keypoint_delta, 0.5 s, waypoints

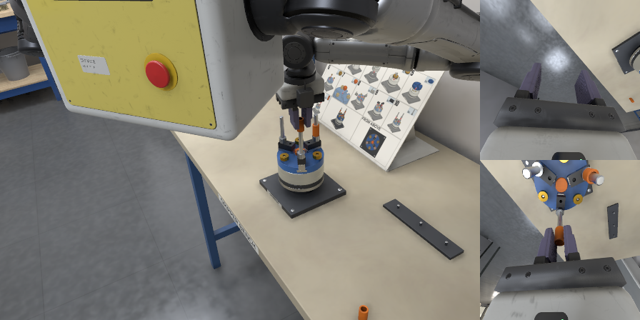R 87 452 775, 0 100 1, 98 0 19, 16. L -204 469 975, 0 100 0, 88 0 -47, 60. Base. Camera 698, -7 58 82, 99 11 0

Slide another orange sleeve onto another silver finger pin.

R500508500515501503484501497 B500500500
